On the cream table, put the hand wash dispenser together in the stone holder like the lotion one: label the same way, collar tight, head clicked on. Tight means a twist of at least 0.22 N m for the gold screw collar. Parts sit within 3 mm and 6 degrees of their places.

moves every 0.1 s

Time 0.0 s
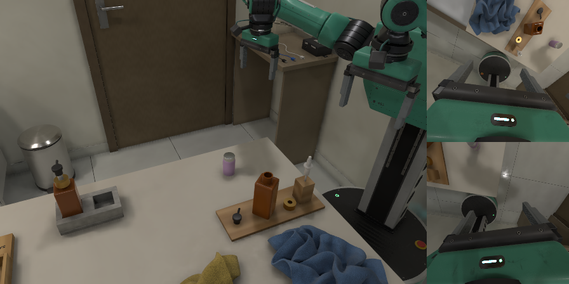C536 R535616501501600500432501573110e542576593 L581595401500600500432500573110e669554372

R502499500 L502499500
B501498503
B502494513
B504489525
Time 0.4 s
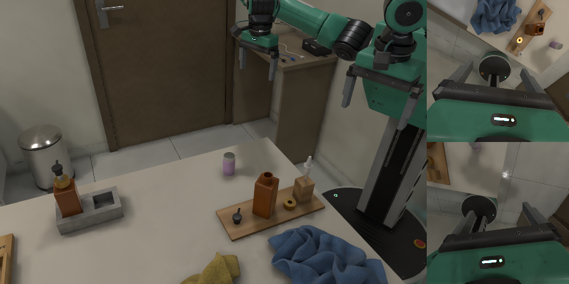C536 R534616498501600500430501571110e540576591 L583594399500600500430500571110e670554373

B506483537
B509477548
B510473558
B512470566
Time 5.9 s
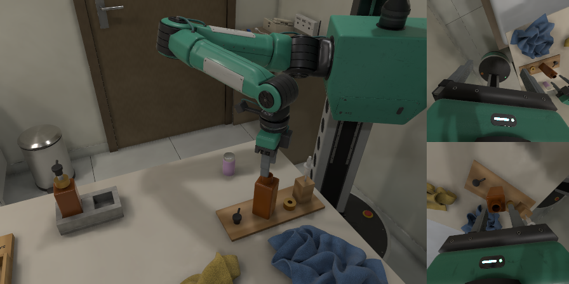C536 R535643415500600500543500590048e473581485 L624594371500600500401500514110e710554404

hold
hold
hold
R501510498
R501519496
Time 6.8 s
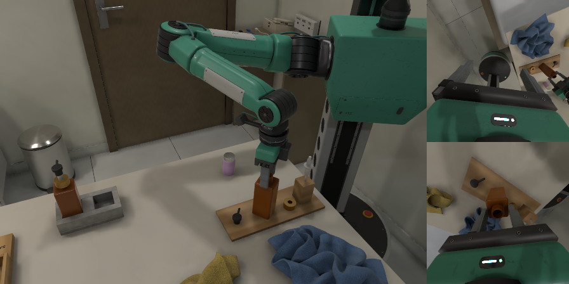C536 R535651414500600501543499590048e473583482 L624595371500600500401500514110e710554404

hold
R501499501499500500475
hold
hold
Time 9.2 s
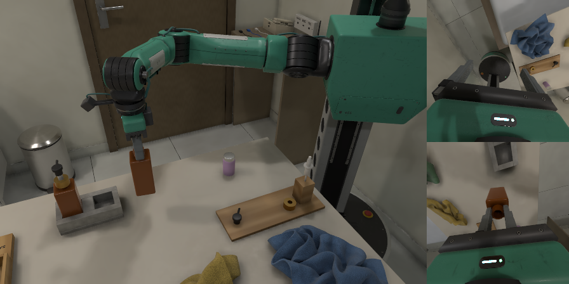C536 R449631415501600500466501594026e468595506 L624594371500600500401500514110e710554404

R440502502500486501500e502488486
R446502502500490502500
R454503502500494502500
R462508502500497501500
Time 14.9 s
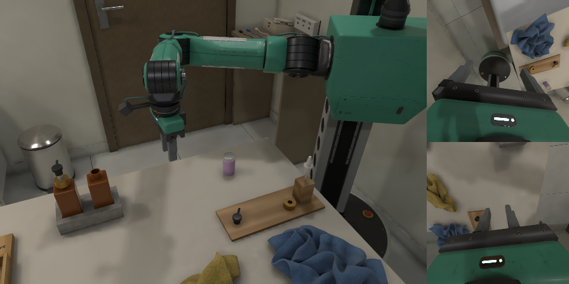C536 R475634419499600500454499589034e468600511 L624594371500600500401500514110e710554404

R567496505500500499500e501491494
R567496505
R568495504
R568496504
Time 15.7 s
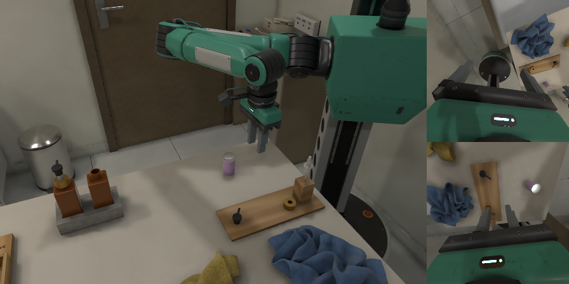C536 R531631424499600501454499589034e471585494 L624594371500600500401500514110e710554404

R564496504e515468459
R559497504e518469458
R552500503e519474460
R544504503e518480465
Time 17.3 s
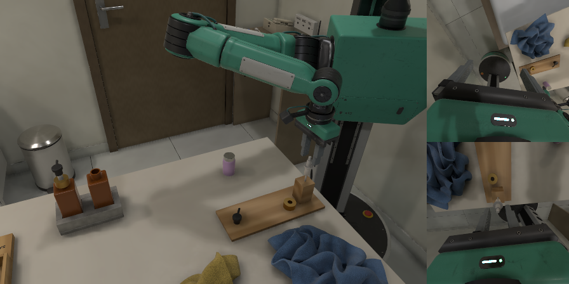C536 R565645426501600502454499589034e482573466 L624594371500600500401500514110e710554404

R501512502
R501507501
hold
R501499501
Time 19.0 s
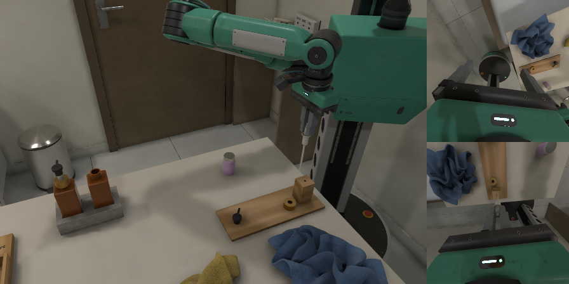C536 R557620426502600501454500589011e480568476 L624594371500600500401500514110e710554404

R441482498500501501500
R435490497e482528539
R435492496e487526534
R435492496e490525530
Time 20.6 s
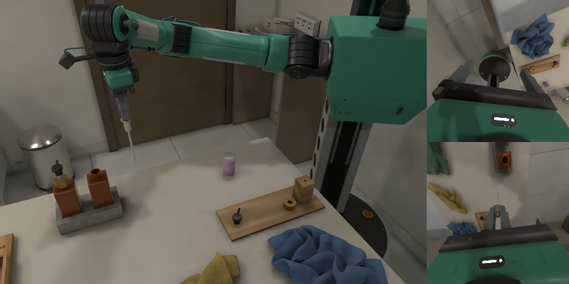C536 R445605417502600499456502590011e470587501 L624594371500600500401500514110e710554404

R444493497
R451497497
R459501498
R471508499501500502500e505490482
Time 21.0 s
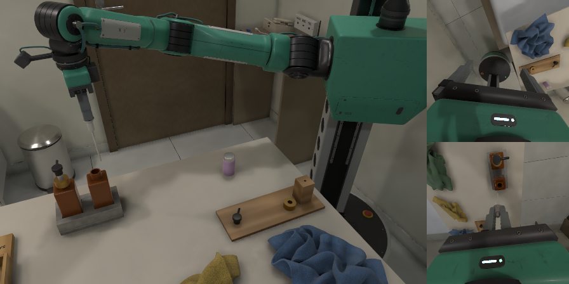C536 R425604416502600499456502590011e472582491 L624594371500600500401500514110e710554404

R482512499e503496488
R491509500
R498505500
hold
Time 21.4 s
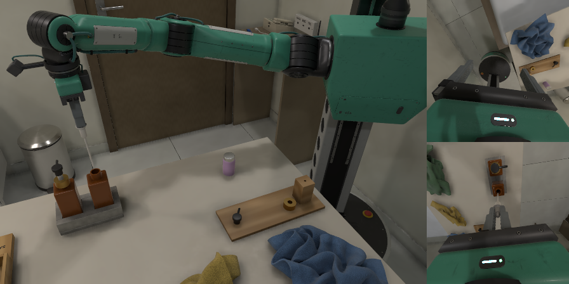C536 R422608415501600500456501590011e472581489 L624594371500600500401500514110e710554404

hold
hold
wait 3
R502511502
R502523503500500501500
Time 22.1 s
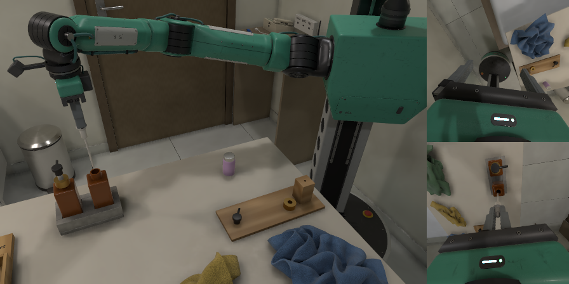C536 R422610415501600500456501590011e472582490 L624594371500600500401500514110e710554404

R501530503
R501531502
R501532502
R502532501
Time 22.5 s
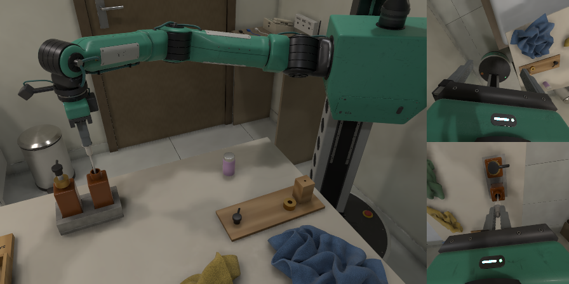C536 R421624416500600500456500590011e470589494 L624594371500600500401500514110e710554404

R502532501
R501532501
R501529501
R501524501
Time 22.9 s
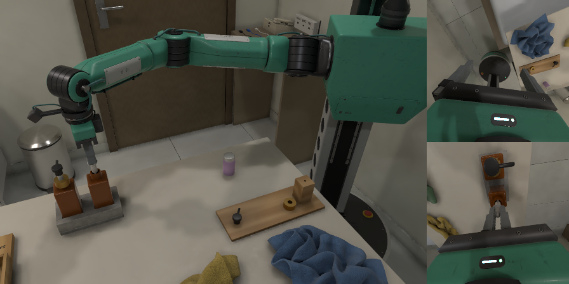C536 R422639416500600500456500590011e469593496 L624594371500600500401500514110e710554404

R501517501
R502511501
R502506501
R501503501
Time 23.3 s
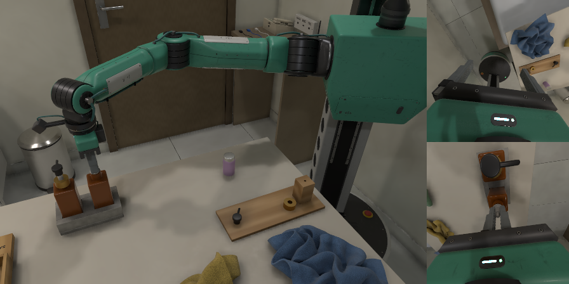C536 R422645416500600500456500590011e469595497 L624594371500600500401500514110e710554404

R501500501
hold
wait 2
R501499502499500501514
hold
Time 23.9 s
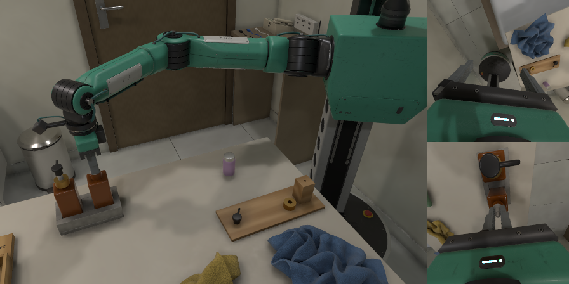C536 R422645416500600499456500590024e469595498 L624594371500600500401500514110e710554404

R501498501500500500500
R502498500
R502496500
R501486501e501493495
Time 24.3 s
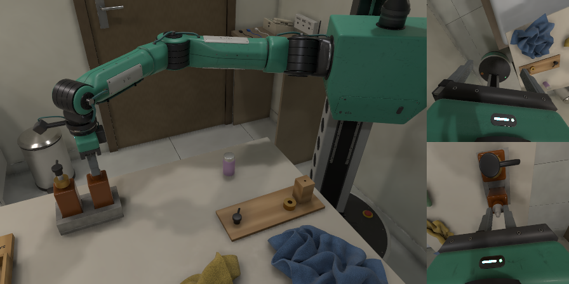C536 R422645416500600499456500590025e469595497 L624595371500600500401500514110e710554404

R503474501500500500527e502489496
R514467501
R527469501
R543484501500501500500
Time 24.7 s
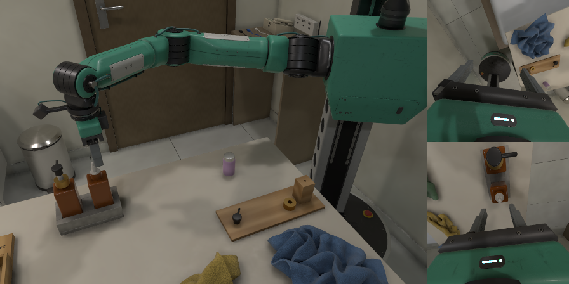C536 R427633416500600499456500590052e469592499 L624594371500600500401500514110e710554404

R556500501500502500500
R562509501500503500500
R564511501500503499500
R564512501500503499500
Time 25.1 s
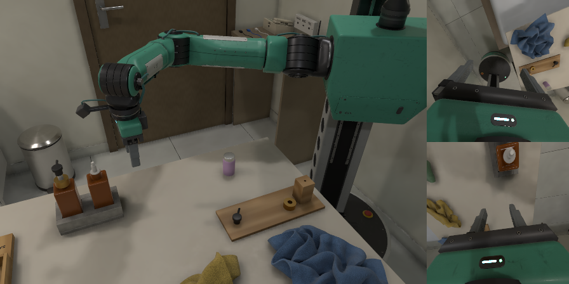C536 R452636416499600500460500591052e468598508 L624594371500600500401500514110e710554404

R564512501499503499500
R565512502500503499500
R564511501500504499500
R564512500500504499500
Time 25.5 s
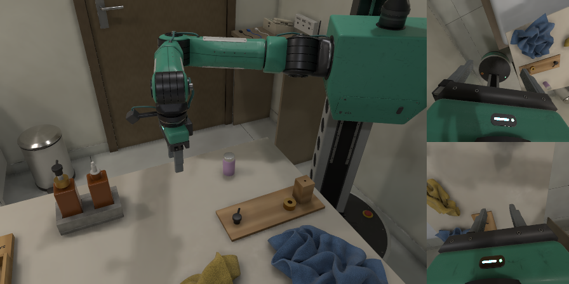C536 R478641417499600500464500593052e468600509 L624594371500600500401500514110e710554404

R564512501500503499500e501491490
R564512501500503499500
R564511501499503499500
R565512501500503499500
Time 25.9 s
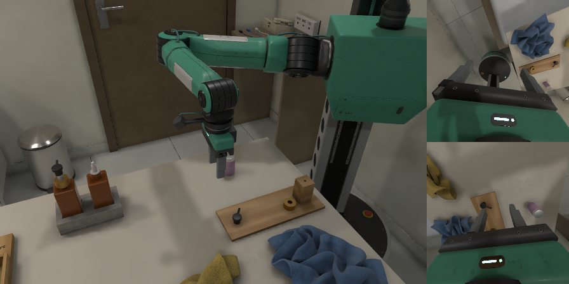C536 R505646418499600499469500595052e468596504 L624594371500600500401500514110e710554404

R565512501500503499500
R564512501500503499500e506481462
R563512501500503499500e508479458
R559511501500503499500e511481455
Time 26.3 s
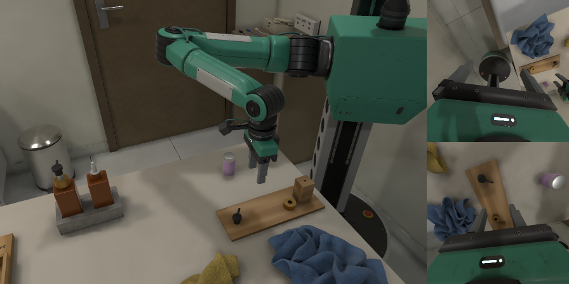C536 R532652418499600500473500596052e471588488 L624594371500600500401500514110e710554404

R554512501e513484455
R545514500
R537516500
R526517501
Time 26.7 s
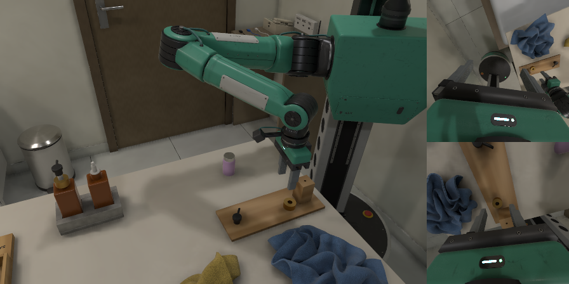C536 R551658419499600500475500597052e477584471 L624594371500600500401500514110e710554404

R515516501
R507512501
R503506501
hold
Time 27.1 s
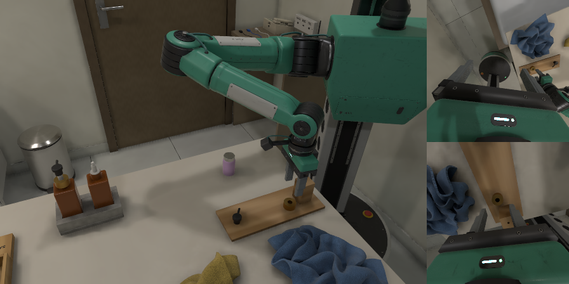C536 R555663419500600500475500597052e478585466 L624594371500600500401500514110e710554404

hold
hold
R500509500
R500519500500500499500
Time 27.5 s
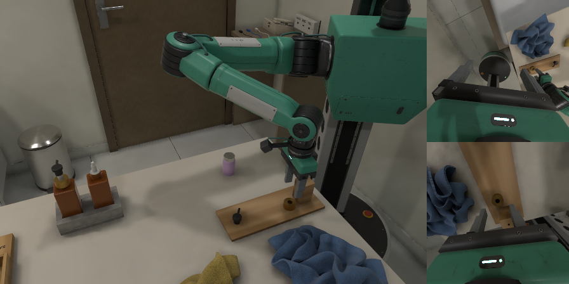C536 R555666419500600500475500597052e478586466 L624594371500600500401500514110e710554404

R500524500e502508493
R501525500e503507491
R501524501
R501521501
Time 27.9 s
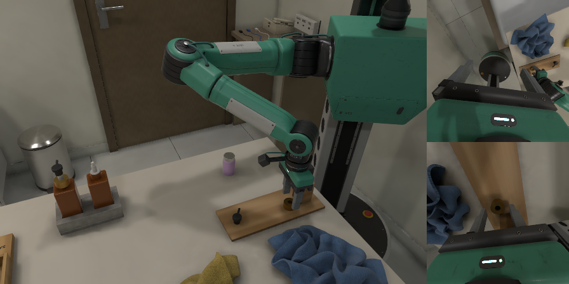C536 R554677418501600500475500597052e479589463 L624594371500600500401500514110e710554404

R501517501
R501512501
R501506501
hold
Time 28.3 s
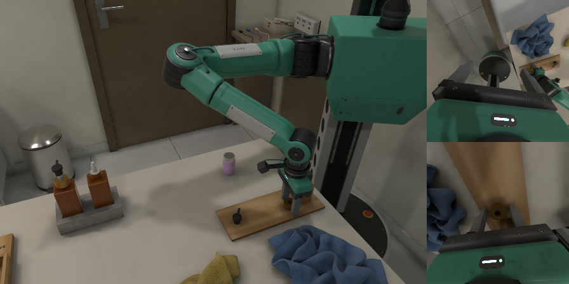C536 R554682418501600500475500597052e479592462 L624594371500600500401500514110e710554404

hold
R501499501500500500472
hold
hold
hold
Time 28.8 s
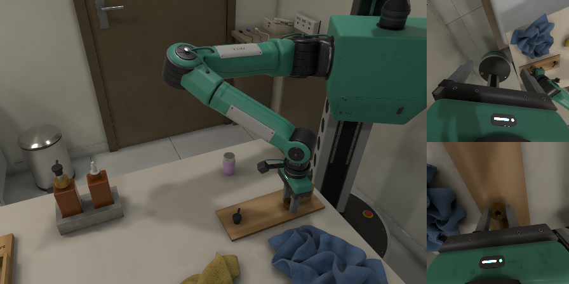C536 R554682419501600500475500597035e479592462 L624594371500600500401500514110e710554404

hold
hold
R501486500
R501471500
R500457501e498482511
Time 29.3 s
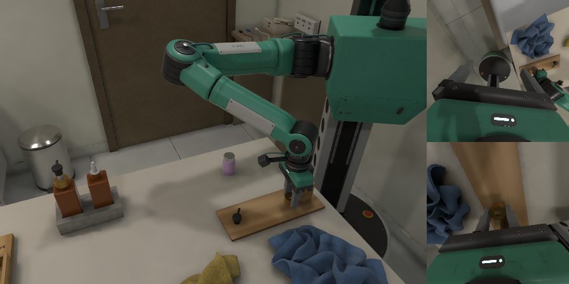C536 R554674418501600500475500597035e479590464 L624594371500600500401500514110e710554404

R496450501e496480516
R479453500500499500500e490487531
R459462501500497500500
R444472501500496500500
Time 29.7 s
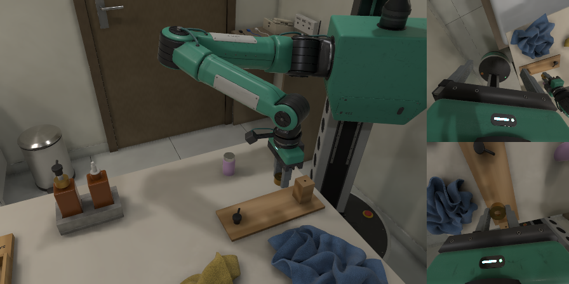C536 R542655418502600499472501596035e474586478 L624595371500600500401500514110e710554404

R437480500500494501500
R435485500501492501500
R436486500501492501500
R436485500500492501500e496512533
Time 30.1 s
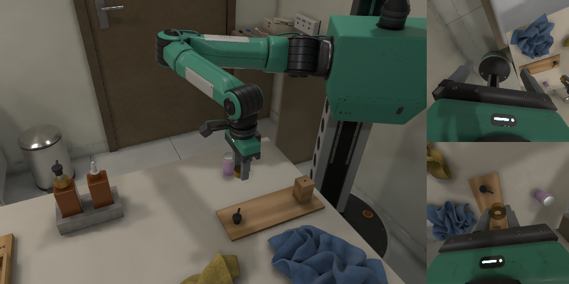C536 R514649417502600500461501592035e469594498 L624594371500600500401500514110e710554404

R435485500500491501500
R435485500500491501500
R435485500500492501500
R435485500500492502500
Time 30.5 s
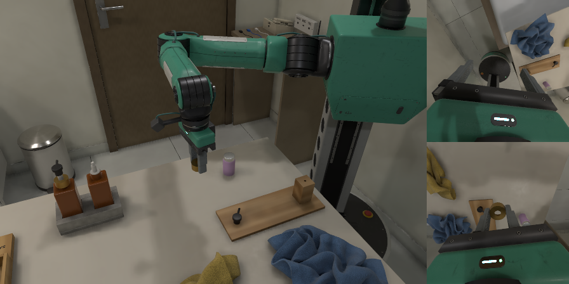C536 R487642417503600500450502587035e468598508 L624594371500600500401500514110e710554404

R435485500501491502500
R435485500501491501500
R436485500500492501500
R435485500500492502500
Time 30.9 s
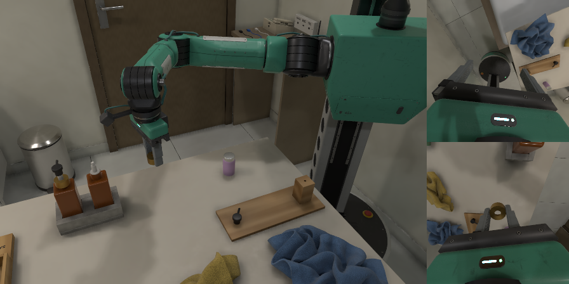C536 R459636416503600500439502579035e468599508 L624594371500600500401500514110e710554404

R436485501500492502500e501487485
R440485500500493501500e501485480
R444486500500495502500e502484478
R452492500501497502500
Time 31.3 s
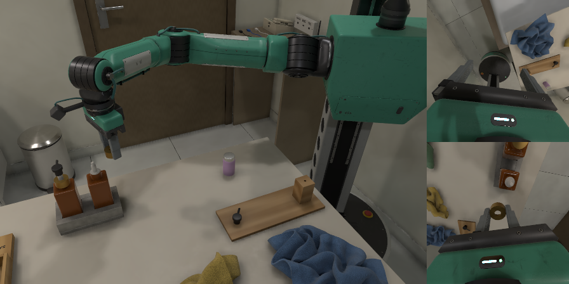C536 R434631416503600500432502573035e469594502 L624594371500600500401500514110e710554404

R459496500
R470505500
R481510500
R491509500
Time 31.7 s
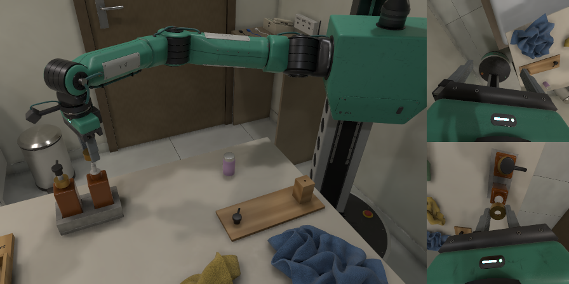C536 R422633415502600500432501573035e469591495 L624594371500600500401500514110e710554404

R498505501
hold
hold
hold
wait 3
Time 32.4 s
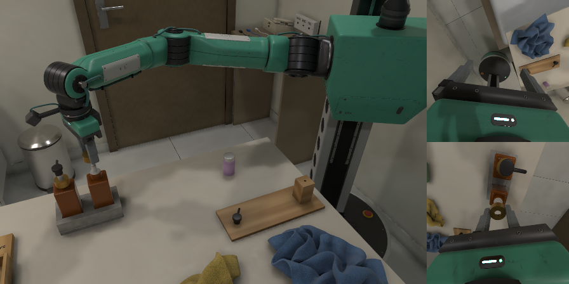C536 R422635415501600500432501573035e469591495 L624594371500600500401500514110e710554404

R502504501
R502510501
R501513502
R501513502499500500500
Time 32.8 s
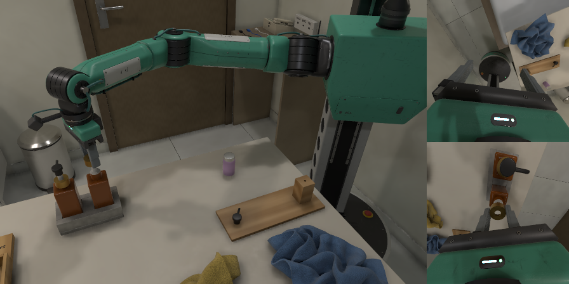C536 R422639415501600500432501573035e469593496 L624594371500600500401500514110e710554404

R501511501
R502508501
R502506501
R501505501
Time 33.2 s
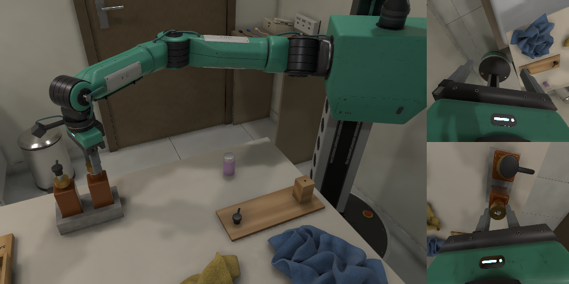C536 R422643415501600499432501573035e469594497 L624594371500600500401500514110e710554404

R501505501
R501505502
R502505502
R501508502
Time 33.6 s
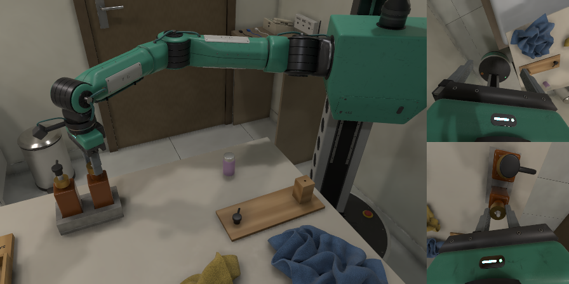C536 R422644416501600499432501573035e469594497 L624594371500600500401500514110e710554404

R500510501
R500511501
R501512502
R501513502
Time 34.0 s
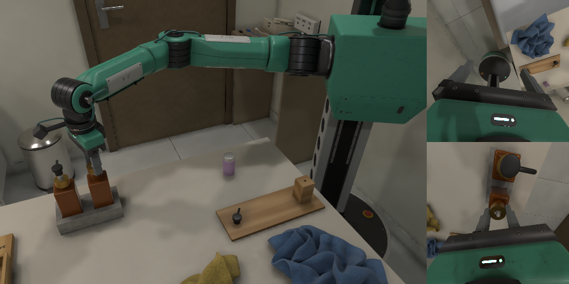C536 R422644415501600499432501573035e469594496 L624594371500600500401500514110e710554403

hold
hold
R500504503
R500497503
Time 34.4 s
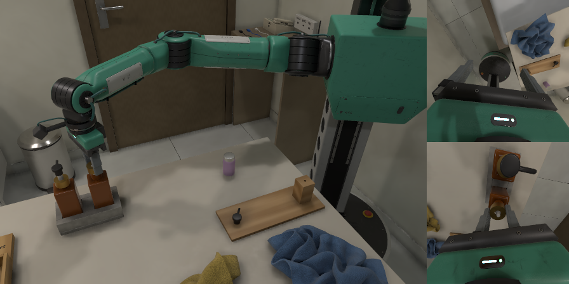C536 R422644415501600499432501573035e469594496 L624595371500600500401500514110e710554403

R500496502
hold
R503499502
R502502501
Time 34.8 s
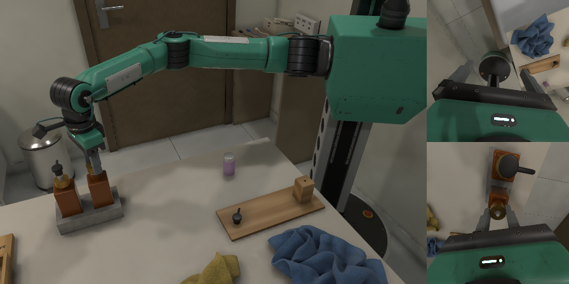C536 R422644416501600499432501573035e469595497 L624594371500600500401500514110e710554404

R501504501
R501504501
R501504501
R502503501
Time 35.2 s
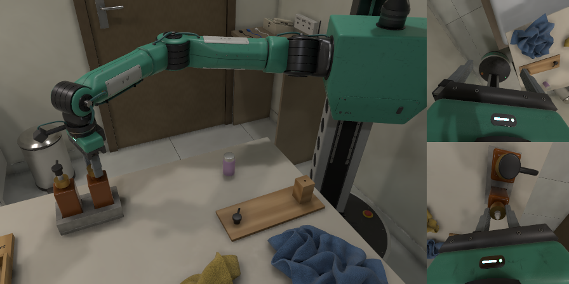C536 R421647416502600500432501573035e469595497 L624594371500600500401500514110e710554404

R502503501
R501502501
R501501501
hold
hold
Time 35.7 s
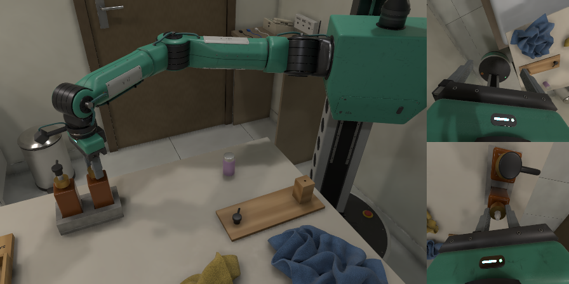C536 R422648416501600499432501573035e469595497 L624594371500600500401500514110e710554404

R501500501500515500500
R501500501500531500500e500496495
R501500501501543501500
R501500501501550501500
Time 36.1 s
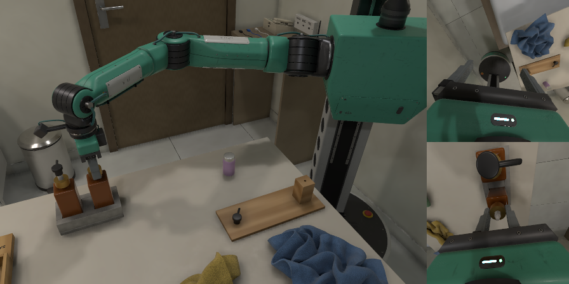C536 R422648416501600499465501594035e469595497 L624594371500600500401500514110e710554404

R501500501500553500500
R501500501500554500500
R501500501500554500500e500497495
R502500500500554500500
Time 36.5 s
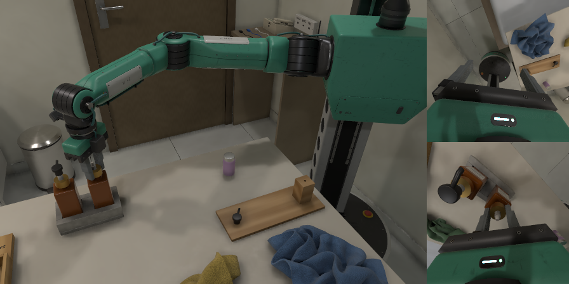C536 R422648416501600499542500591035e469595497 L624594371500600500401500514110e710554404

R502500500500553500500
R501500501501554500500
R501500501500554500500
R501500501500554500500e501496497
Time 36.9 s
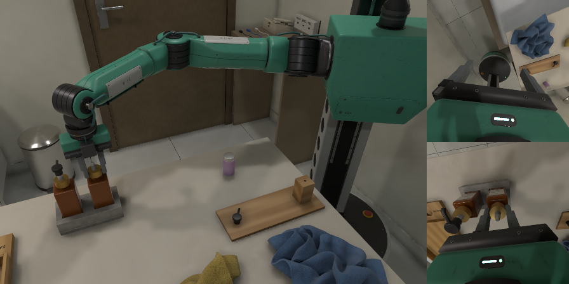C536 R422648415501600499594499534035e469595497 L624594371500600500401500514110e710554404

R501500501500553500500
R501500501500553500500
R501500501500553500500
R501500501500554500500
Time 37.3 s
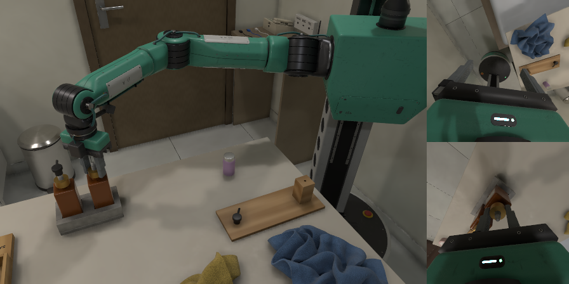C536 R421648416501600499590499457035e469594497 L624594371500600500401500514110e710554404

R501500501500554500500
R501500500500554500500e501496495
R501500500500553500500
R501500501500553500500
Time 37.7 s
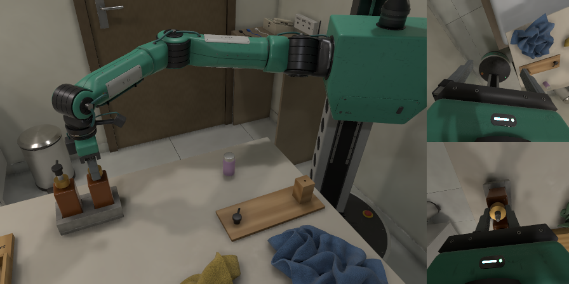C536 R421648416501600500533500405035e469594496 L624594371500600500401500514110e710554404

R501500501500553500500
R501500501500553500500
R501500501500553500500
R501500501500553501500e501496498
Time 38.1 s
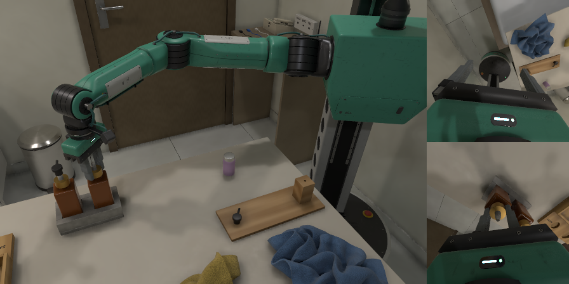C536 R421648416501600500456501410035e469594496 L624594371500600500401500514110e710554404

R502500501500554501500
R501500500500554501500
R501500501500553500500
R501500501500552500500
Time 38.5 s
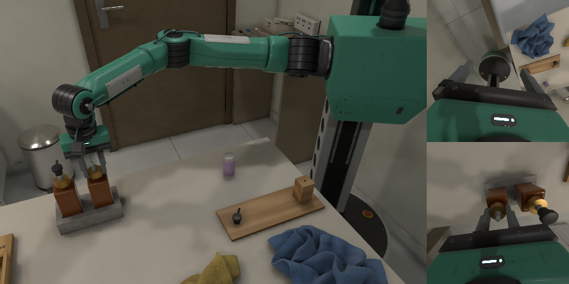C536 R421648416501600500405501468035e469594497 L624594371500600500401500514110e710554404

R501499501500547501500
R501499501500538501510
R501499501500522500500
R501499501500508500500
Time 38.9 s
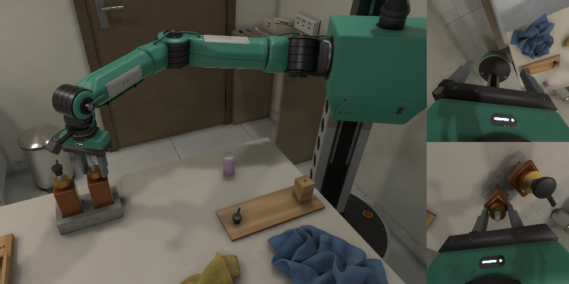C536 R421649416501600500403502522045e469594497 L624594371500600500401500514110e710554404

hold
R502498501500497501500
R502498501500483500500
R501498501500468500500
